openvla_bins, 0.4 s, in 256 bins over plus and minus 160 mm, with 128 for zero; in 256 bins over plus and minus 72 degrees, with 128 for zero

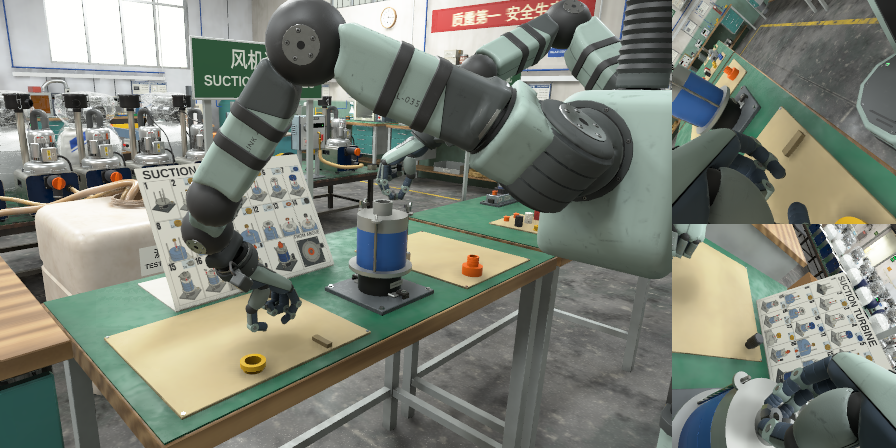R 121 -60 991, -2 95 30, -99 -5 10, 6, tips 13 31 104, 20 49 105, 4 50 105, -8 36 47. L -98 163 776, -2 96 26, -75 16 -64, 15, tips 14 -20 90, 14 -59 92, 6 -37 63, -8 -34 55. Base. Camera 416, 1 -97 -26

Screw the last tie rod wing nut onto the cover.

103 142 115 128 128 129 0 128 128 128 128 128 128 128 128 128 128 128 128 128 128 128 128 128 128 50 128 128 128 128 128 128 128 128 128 128 128 128 128 128 128
